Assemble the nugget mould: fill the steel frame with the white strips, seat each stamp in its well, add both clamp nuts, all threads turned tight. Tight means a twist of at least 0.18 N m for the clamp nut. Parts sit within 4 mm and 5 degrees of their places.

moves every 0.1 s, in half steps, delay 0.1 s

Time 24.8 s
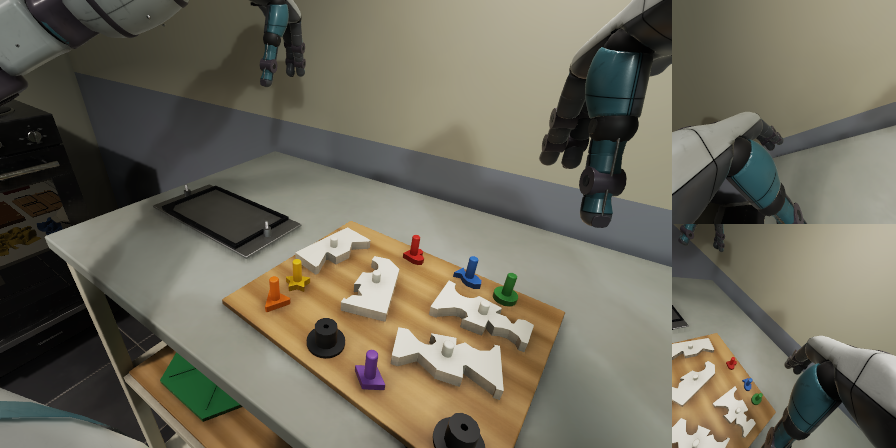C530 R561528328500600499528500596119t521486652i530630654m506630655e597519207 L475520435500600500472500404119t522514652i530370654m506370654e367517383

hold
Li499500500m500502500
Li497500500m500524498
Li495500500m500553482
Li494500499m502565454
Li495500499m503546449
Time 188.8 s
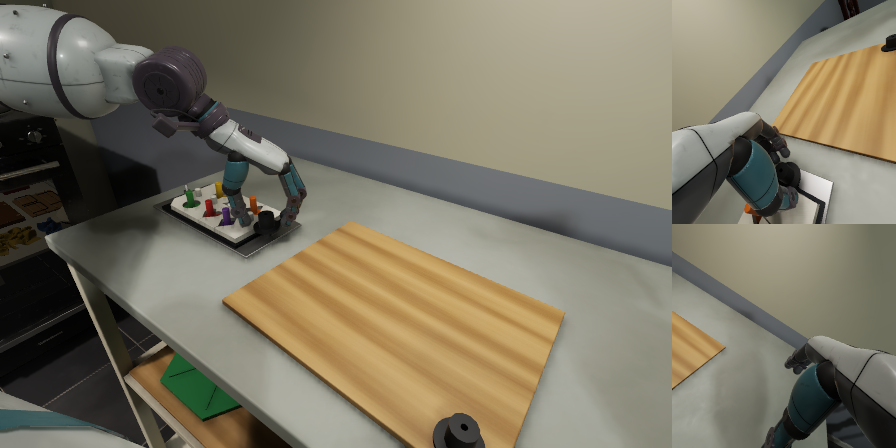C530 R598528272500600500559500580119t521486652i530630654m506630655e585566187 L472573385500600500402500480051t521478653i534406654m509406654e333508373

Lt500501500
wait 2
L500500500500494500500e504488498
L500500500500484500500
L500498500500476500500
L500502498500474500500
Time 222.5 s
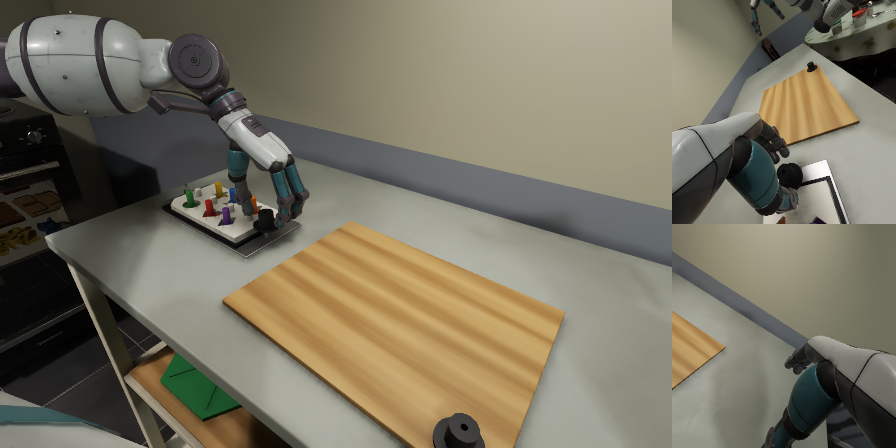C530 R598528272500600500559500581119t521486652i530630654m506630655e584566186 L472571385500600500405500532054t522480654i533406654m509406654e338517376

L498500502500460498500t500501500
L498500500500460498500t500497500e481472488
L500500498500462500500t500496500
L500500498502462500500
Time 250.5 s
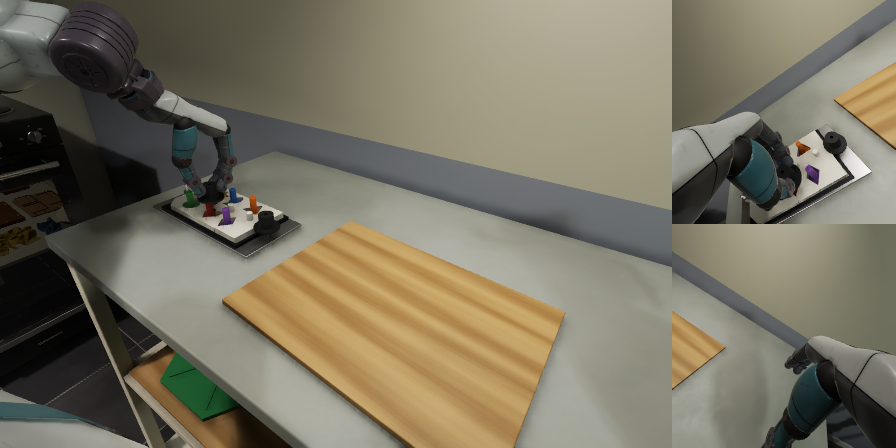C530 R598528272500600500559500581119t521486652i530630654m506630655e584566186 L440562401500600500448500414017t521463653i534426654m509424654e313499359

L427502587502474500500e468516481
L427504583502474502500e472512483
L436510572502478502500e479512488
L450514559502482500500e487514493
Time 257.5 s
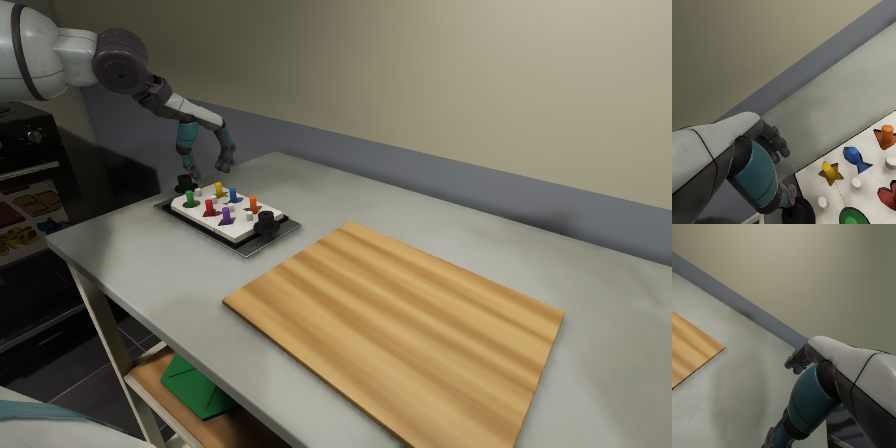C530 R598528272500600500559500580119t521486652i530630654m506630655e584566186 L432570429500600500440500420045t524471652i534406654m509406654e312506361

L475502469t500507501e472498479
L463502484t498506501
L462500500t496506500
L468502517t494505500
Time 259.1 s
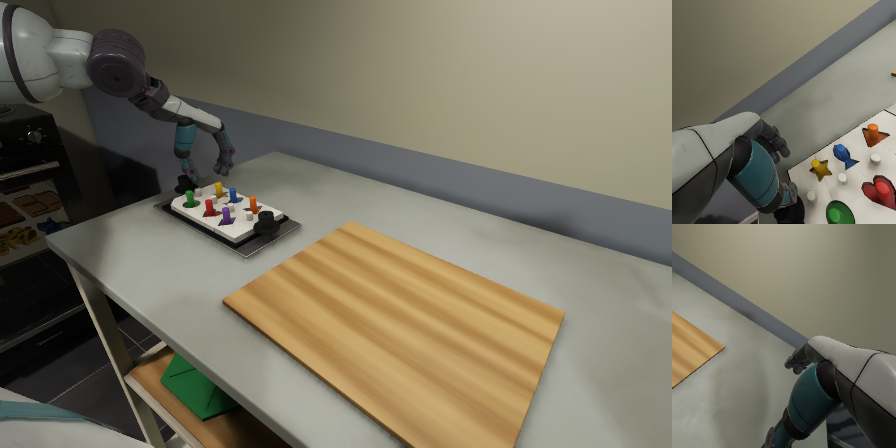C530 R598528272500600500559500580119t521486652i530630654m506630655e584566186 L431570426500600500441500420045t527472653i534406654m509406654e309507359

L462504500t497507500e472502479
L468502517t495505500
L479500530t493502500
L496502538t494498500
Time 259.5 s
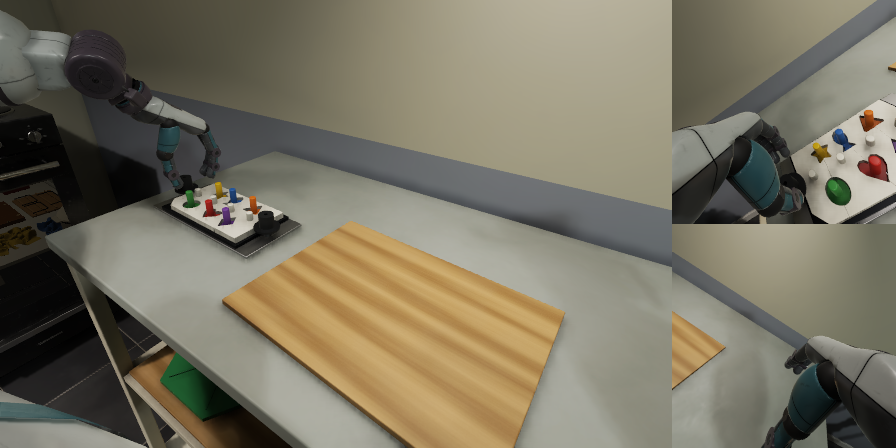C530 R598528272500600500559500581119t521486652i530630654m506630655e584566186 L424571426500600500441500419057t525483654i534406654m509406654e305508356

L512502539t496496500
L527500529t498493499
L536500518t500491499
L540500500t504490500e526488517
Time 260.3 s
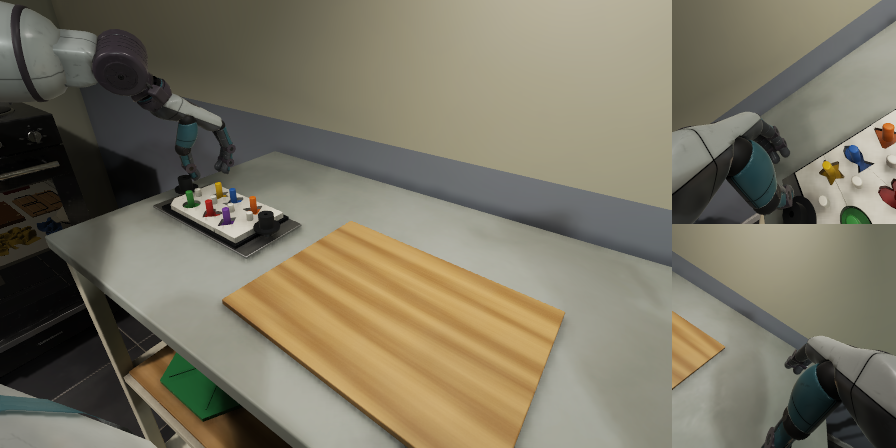C530 R598528272500600500559500580119t521486652i530630654m506630655e584566186 L432571430500600500440500420042t521469652i534406654m509406654e312506361

L473502467t504509501
L458504476t499510501
L453502483t496509501e461504470
L467502491t495506500
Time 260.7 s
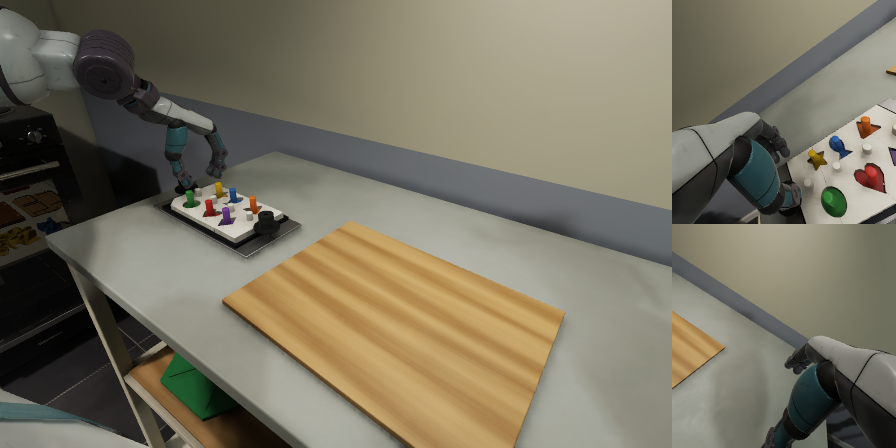C530 R598528272500600500559500581119t521486652i530630654m506630655e584566186 L426571424500600500441500419051t527478653i534406654m509406654e304508355

Lt496501500
Lt497498500
hold
L500500504
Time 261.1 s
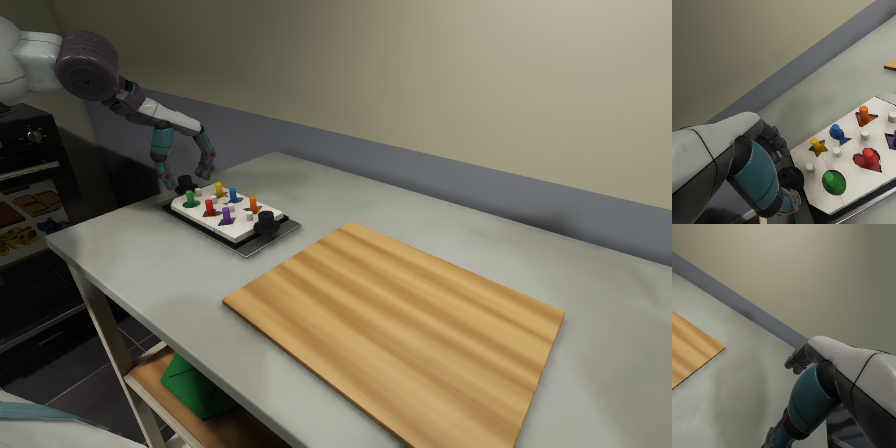C530 R598528272500600500559500580119t521486652i530630654m506630655e584566186 L424571423500600500441500419053t522480653i534406654m509406654e303508354

L498500522
L500500540
L507500547
L516500542
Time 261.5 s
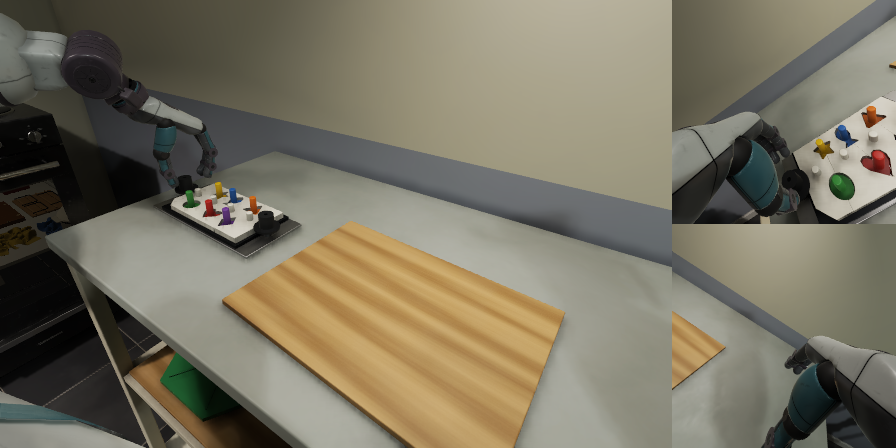C530 R598528272500600500559500581119t521486652i530630654m506630655e584566186 L423571428500600500441500419056t521483654i534406654m509406654e306508356

L527500531t501493499e532488521
L536500518t504491499e534486522
L540498498t506490499
L538500480t508493500
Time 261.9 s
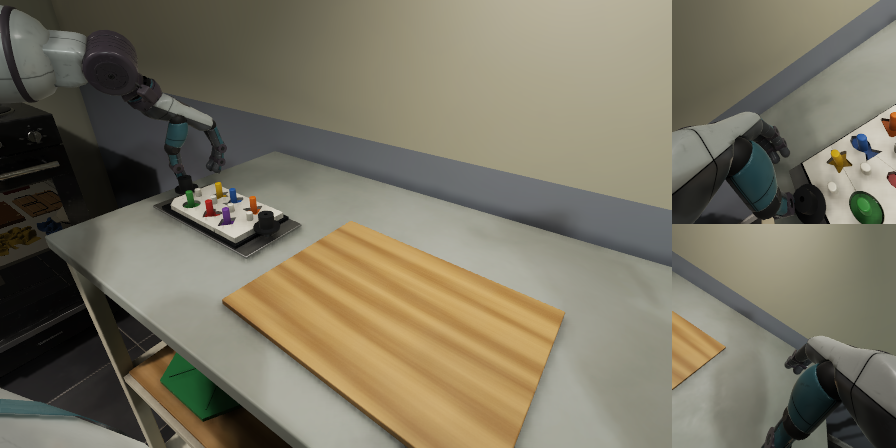C530 R598528272500600500559500581119t521486652i530630654m506630655e584566186 L428571434500600500440500420052t516478652i534406654m509406654e311506360

L524502466t509499501
L506502460t507503501
L486500464t501504501
L473500471t498506501
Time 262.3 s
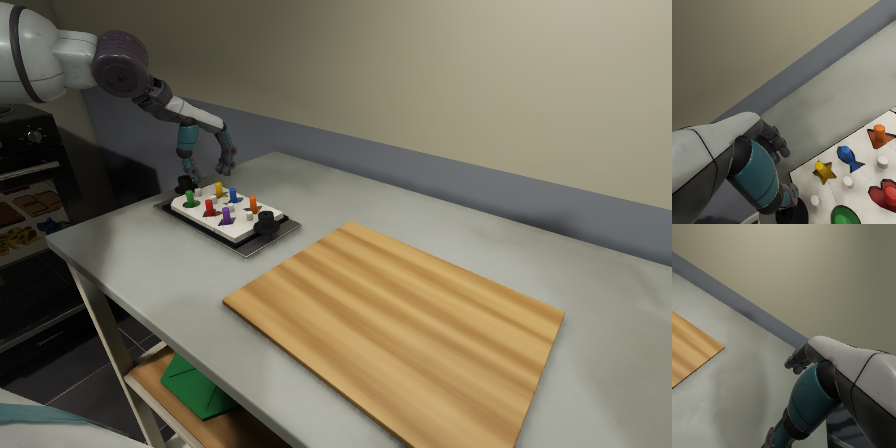C530 R598528272500600500559500580119t521486652i530630654m506630655e584566186 L432571427500600500441500420047t526473653i534406654m509406654e310506360

L465500484t496505500
L464502500t494506500e476502481
L468502519t492505500
L477500532t492501500
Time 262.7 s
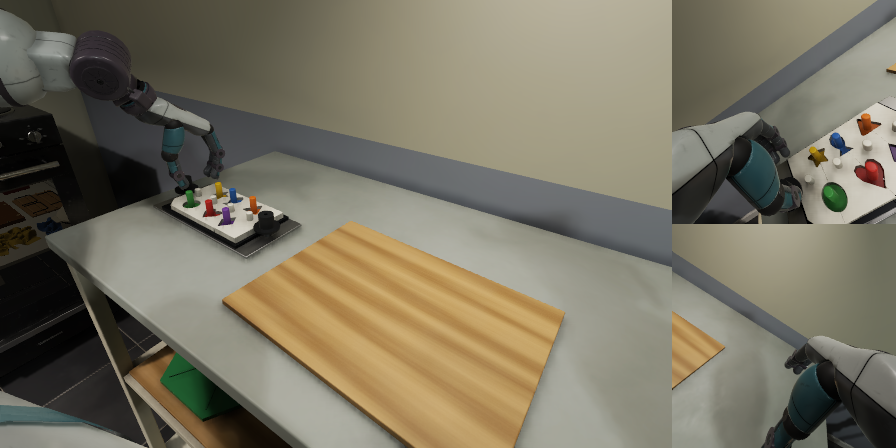C530 R598528272500600500559500580119t521486652i530630654m506630655e584566186 L426571425500600500441500419054t526481653i534406654m509406654e305507356

L494502540t492497499
L512500539t495494499
L529500529t499493499
L537500516t502494500
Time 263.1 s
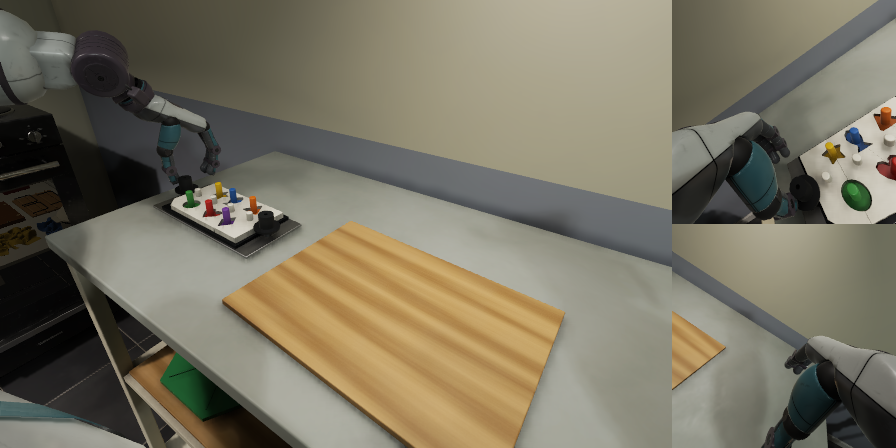C530 R598528272500600500559500581119t521486652i530630654m506630655e584566186 L425571432500600500441500419056t515482653i534406654m509406654e308508359

L538500500t505494500e526488517
L534500483t508495501
L523500468t510499501
L508502461t510504502
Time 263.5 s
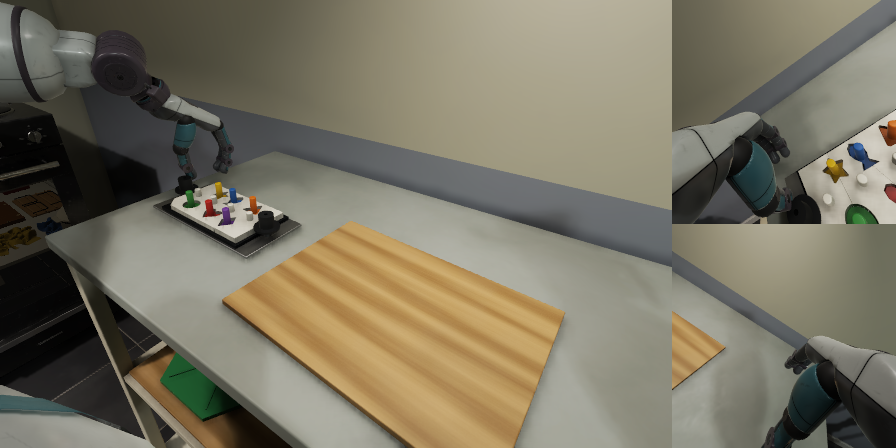C530 R598528272500600500559500580119t521486652i530630654m506630655e584566186 L432571432500600500440500420045t516471652i534406654m509406654e312506361

L488502463t507507502
L473502469t503508501
L463500484t499507500
L462500500t497506500
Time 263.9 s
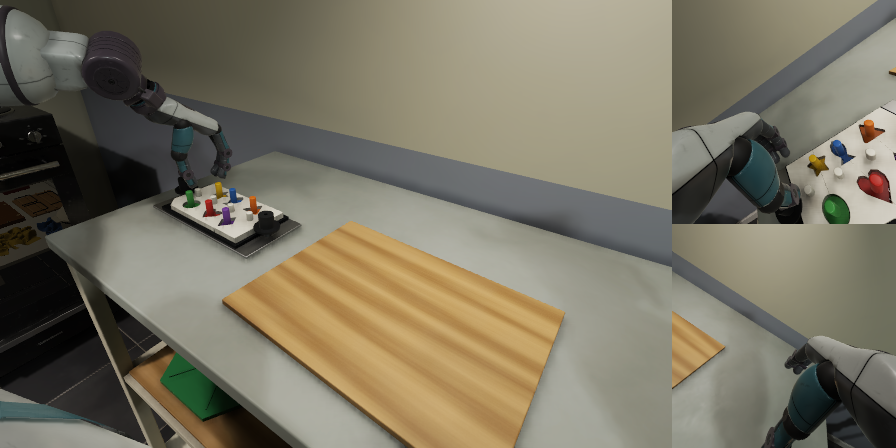C530 R598528272500600500559500580119t521486652i530630654m506630655e584566186 L429571425500600500441500419049t528476654i534406654m509406654e307507358

L468502517t494505500e487500489
L479502530t493502500
L496500538t492498500
L510500541
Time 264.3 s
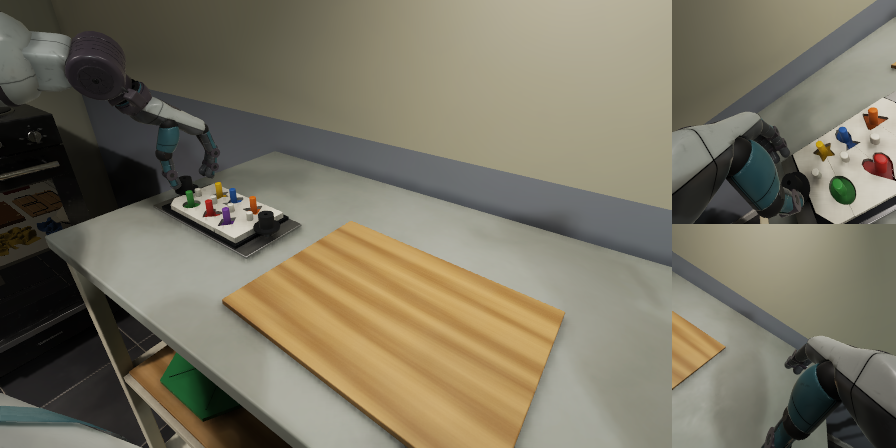C530 R598528272500600500559500581119t521486652i530630654m506630655e584566186 L424571428500600500441500419060t524486654i534406654m509406654e306508356

L527500531t496491499
L536500518t500489499
L540500500t504489499
L536500484t508492500e523486512
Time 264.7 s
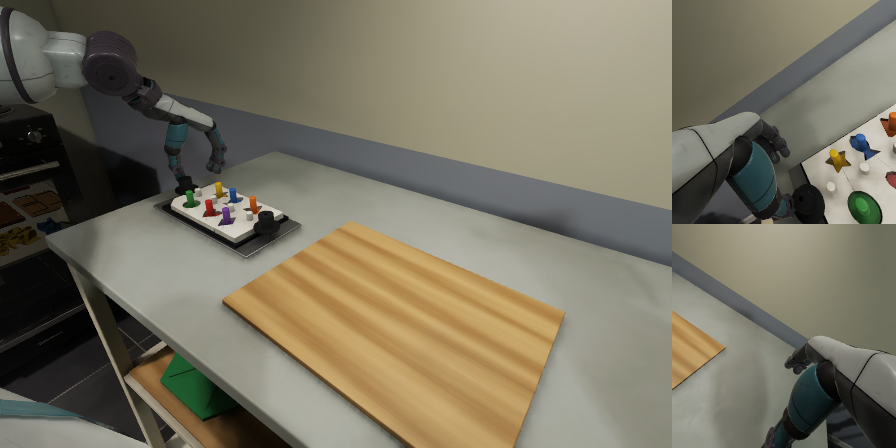C530 R598528272500600500559500581119t521486652i530630654m506630655e584566186 L428571434500600500440500420053t513480652i534406654m509406654e311507360

L523500468t510497501e510486503
L510500459t510503501e494498495
L488502463t506506501e477506486
L471504469t503506501e470506479
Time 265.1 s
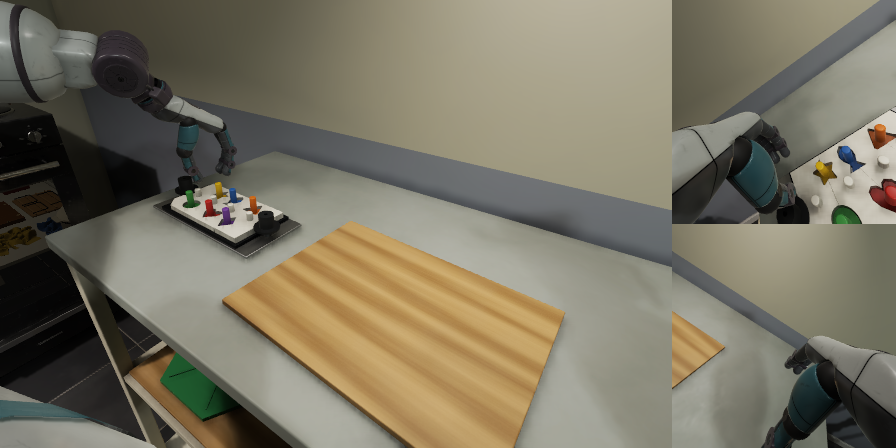C530 R599528272500600500559500580119t521486652i530630654m506630655e584566186 L433571427500600500441500420045t524472652i534406654m509406654e311506360

L458502478t499507501
L455500485t497506501
L469498493t495505500
Lt496501500
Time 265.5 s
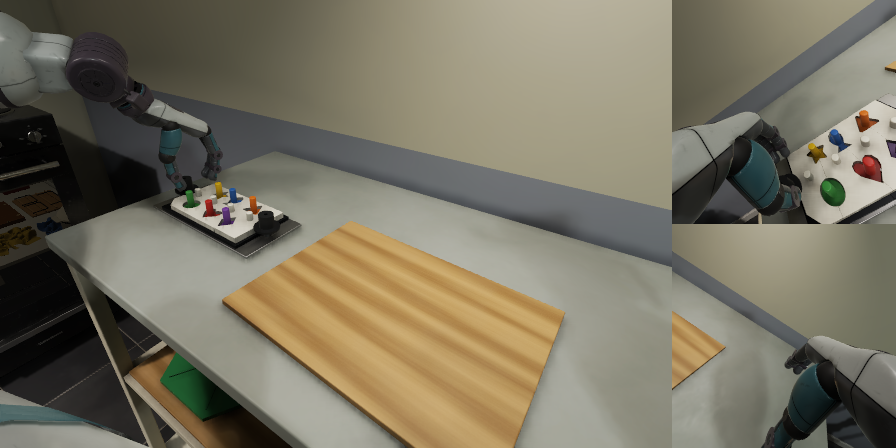C530 R598528272500600500559500581119t521486652i530630654m506630655e584566186 L424571423500600500441501419052t525479654i534406654m509406654e303508355

hold
Lt498498500
hold
hold
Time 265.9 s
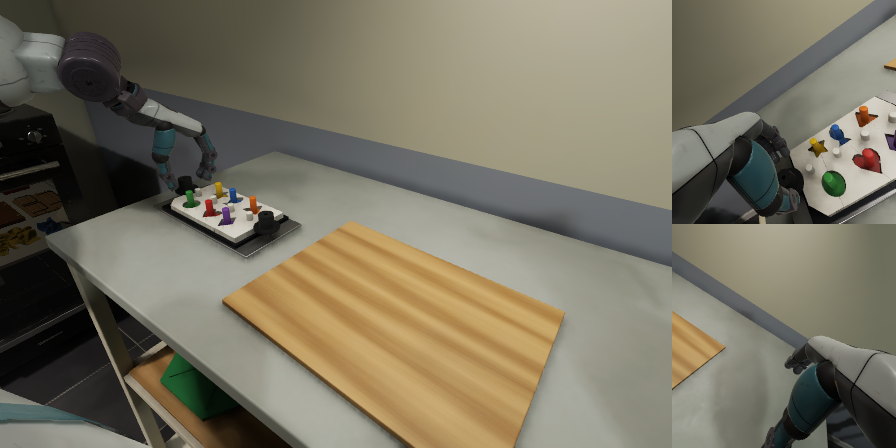C530 R598528272500600500559500580119t521486652i530630654m506630655e584566186 L424572423500600500441500419052t521479653i534406654m509406654e303508355

L496500498t500497500i499503500m500503500
L494502495t500495500i499505500m500504500
L495502493t500495500i500504500m500504500
L495502493t500495499i500504500m500504500
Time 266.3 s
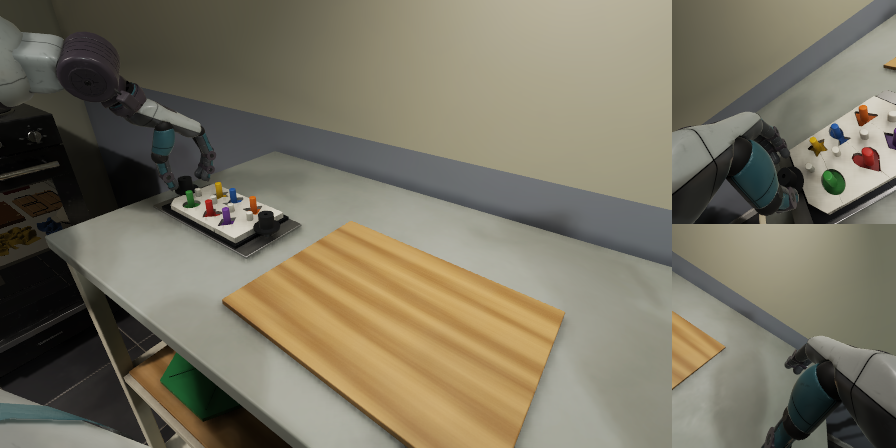C530 R598528272500600500559500581119t521486652i530630654m506630655e584566186 L423572422500600500441500419045t521475653i533410654m509409654e302508354

L497502494t500496499i500504500m500504500
L496504496t500496500i500504500m500504500
Li500504500m500504500
L498504500t500497500i500504500m500504500
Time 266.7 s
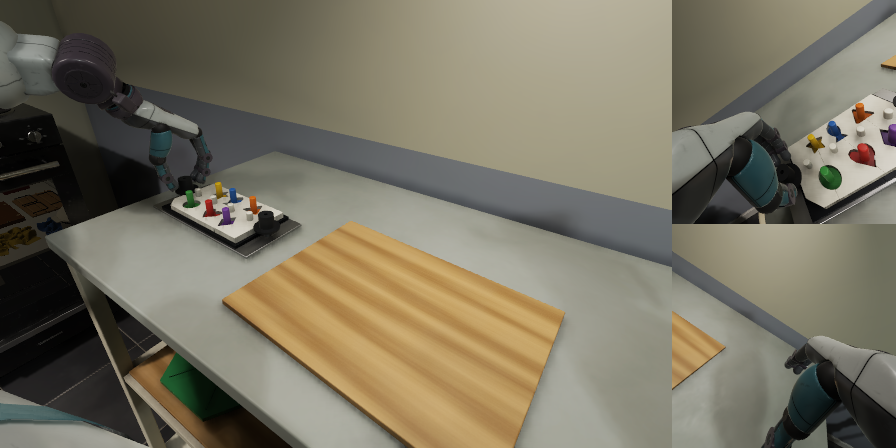C530 R598528272500600500559500580119t521486652i530630654m506630655e584566186 L422572421500600500441500419035t521470653i534414654m509414654e302509353

Lt500496500i500504500m500504500
L500504500i500504500m500504500
L500504500t500497500i500504500m500504500
L500506500t500497500i500504500m500504500
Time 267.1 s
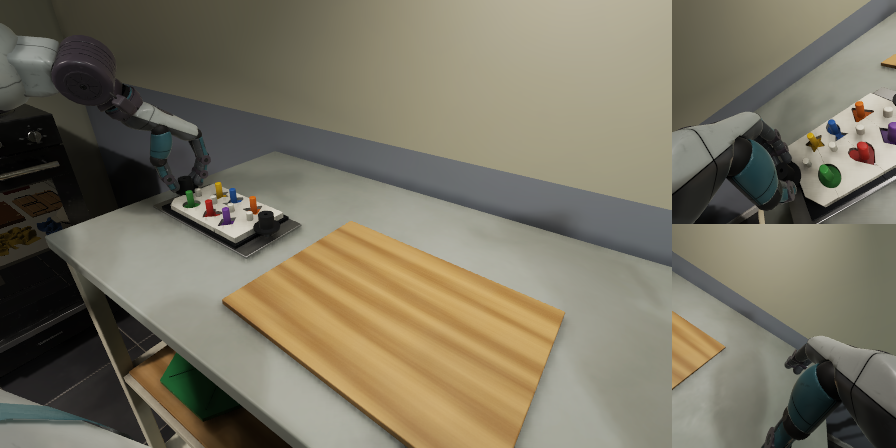C530 R598528272500600500559500580119t521486652i530630654m506630655e584566186 L422573421500600500441500419026t522466653i534419654m509419654e302509353

L500504500t500496500i500504500m500504500
L500506500t500496500i500499500m500504500
Lt500501500m500504501
L498510498500502500500t500496499i500503499m500501500
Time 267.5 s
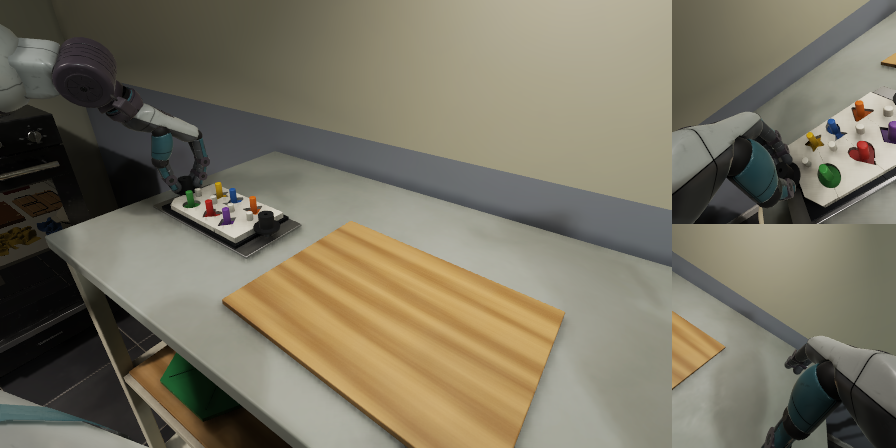C530 R598528272500600500559500580119t521486652i530630654m506630655e584566186 L422573421500600501441501419022t522464653i534421655m509423654e302509353

L498510500500516500500t501487496i499508498m499504498
L498510498498530502500t502478493i499511497m499507496e496504498
L498508500498538502500t502478494i498512497m499508497e496502498
L500508500498540500500t501480494i498513496
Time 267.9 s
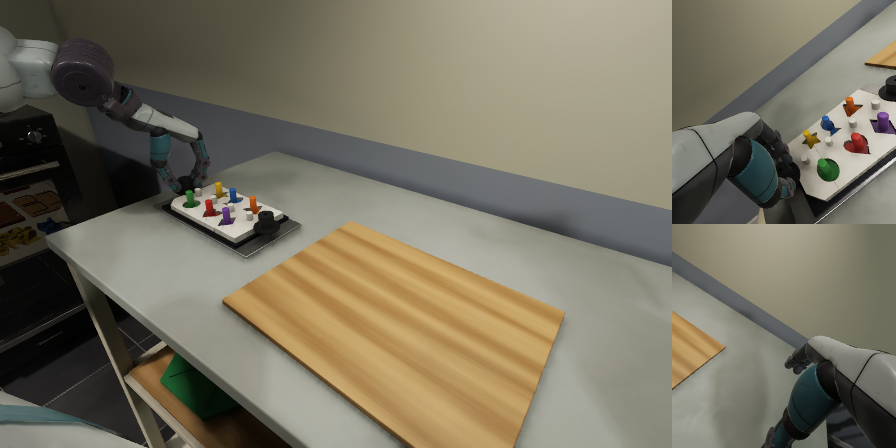C530 R598528272500600500559500580119t521486652i530630654m506630655e584566186 L422574421500600501428501431018t522462653i534421655m508424653e301510353

L500508500498540500500
L500508500498536502500
L500508500498524502500
hold
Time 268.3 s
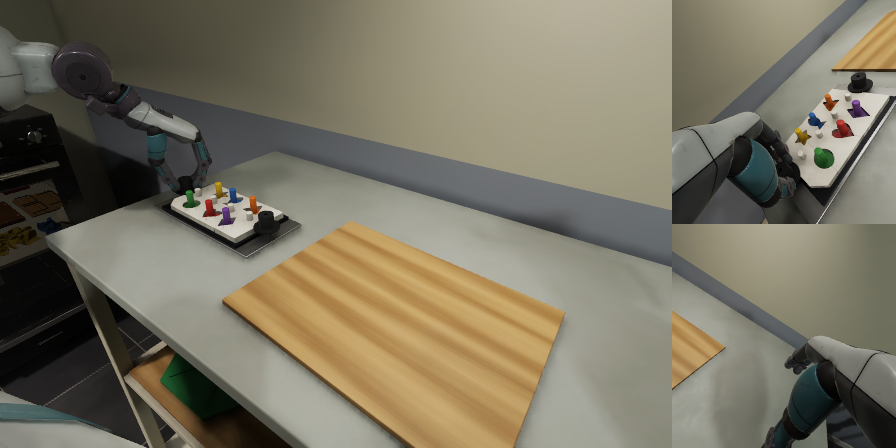C530 R598528272500600500559500581119t521486652i530630654m506630655e584566186 L422574421501600501414501449018t522462653i534421655m508425653e300512353

hold
hold
L500508500498518502500t501477492i498515495m500507497
L500508500498532502500t501476492m500508497
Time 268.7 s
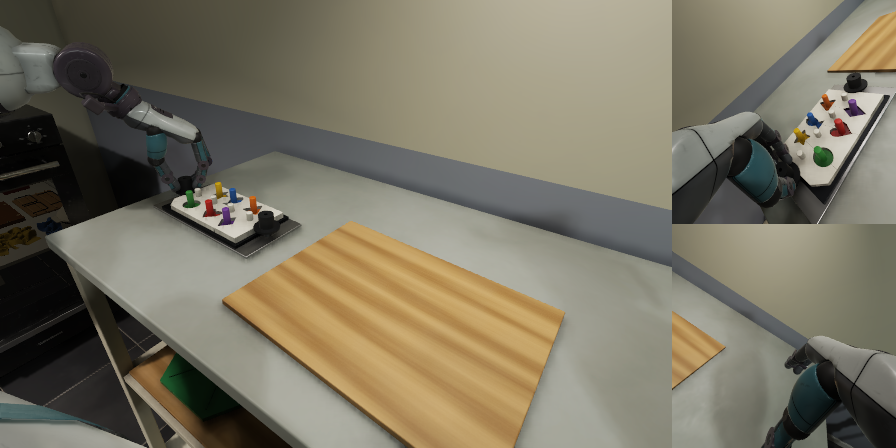C530 R598528272500600500559500580119t521486652i530630654m506630655e584566186 L422574421501600501412501453018t522462653i533421655m508425653e301513353

L500508500498540502500i498516495e515508514
L500508500500540502500t500476492
L500508500500542504500
L500508500498542504500
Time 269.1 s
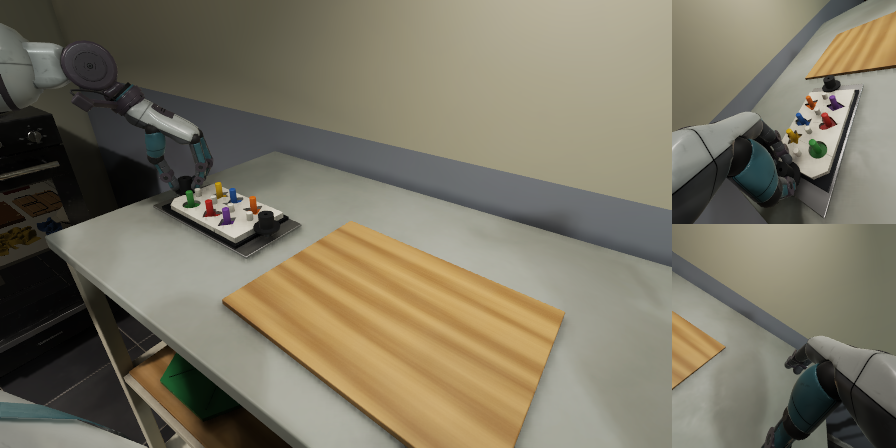C530 R598528272500600500559500581119t521486652i530630654m506630655e584566186 L422573421501600501402501479018t523462653i533421655m508425653e303515356

L500508500498542502500
L500508498498538502500
L500508498500526502500e517504514
Lt497476491m500506497e509498507
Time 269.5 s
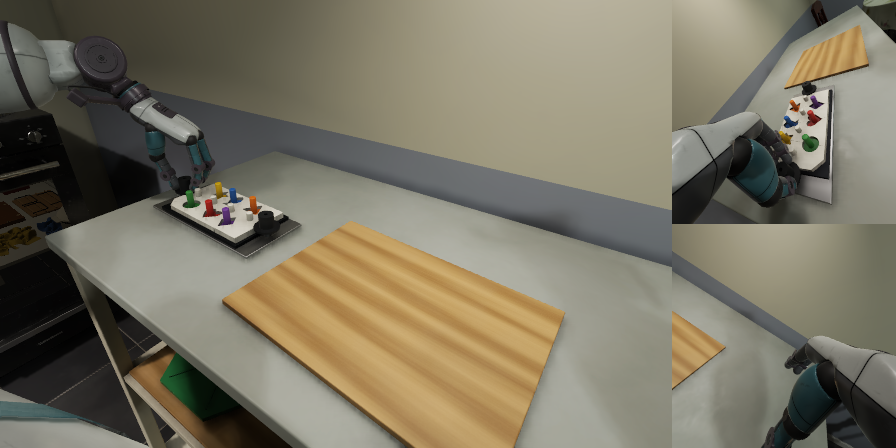C530 R598528272500600500559500580119t521486652i530630654m506630655e584566186 L422573422502600501400502503018t525462653i533420655m508426653e306518359

hold
hold
L500508498498512504500
L500508498500524504500t495476492
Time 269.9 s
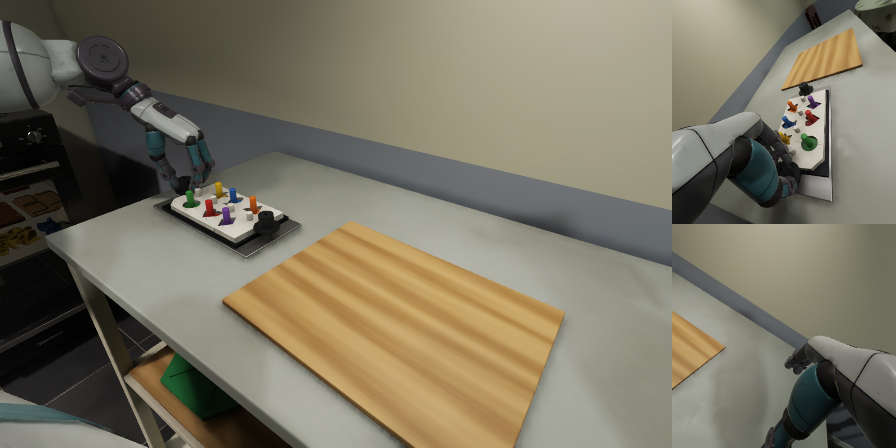C530 R598528272500600500559500581119t521486652i530630654m506630655e584566186 L422573421501600500400501505018t525461653i533420655m508426653e307518359

L500508498500530504500
L500508500500530502500
L500508500500530502500e526500519
L500508498500528504500
